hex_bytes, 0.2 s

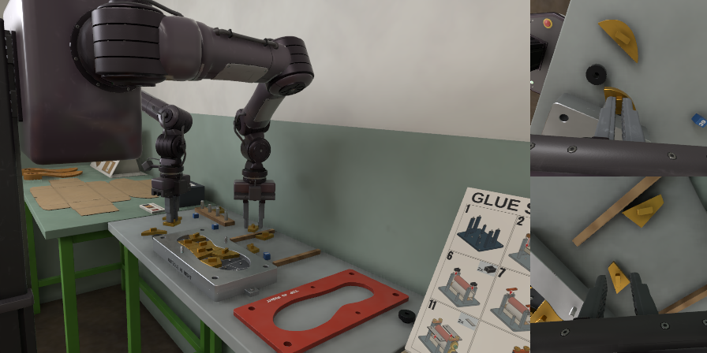R -22 328 1012, 0 100 0, 100 0 8, 28. L -260 332 1062, 0 100 0, 51 0 86, 7. Base. Camera 399, 1 19 98, 100 -3 0

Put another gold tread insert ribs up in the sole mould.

800800800800800800BE26116E47B17FA80339DFFF800800800
